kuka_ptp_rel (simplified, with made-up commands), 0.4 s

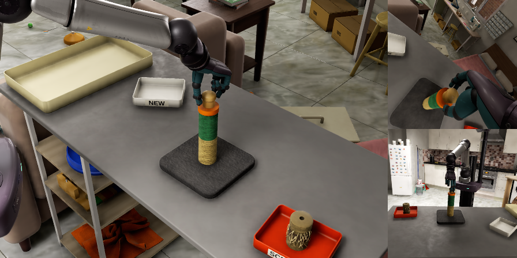R joints -12 30 -8 82 29 39 -43, 643 123 240, -2 -2 -100, 86 52 -3, 46, tips 15 16 124, 23 77 125, 6 77 125, -10 40 65, -21 39 59. Torso joints 657. Base. Camera 371 -842 889, 19 78 -60, 97 -24 0

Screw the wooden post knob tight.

PTP_REL {A1 7.30, A2 13.63, A3 9.28, A4 -21.98, A5 -2.34, A6 30.97, A7 -31.12}
GRIP(35.9)
SET_thumb({thumb_x -0.1, thumb_y 8.0, thumb_z 0.0})
SET_index({index_x 0.0, index_y -7.7, index_z 0.0})
SET_middle({middle_x 0.0, middle_y -7.3, middle_z 0.0})
SET_ring({ring_x 0.0, ring_y 0.0, ring_z 1.0})
SET_torso({t1 0.8})
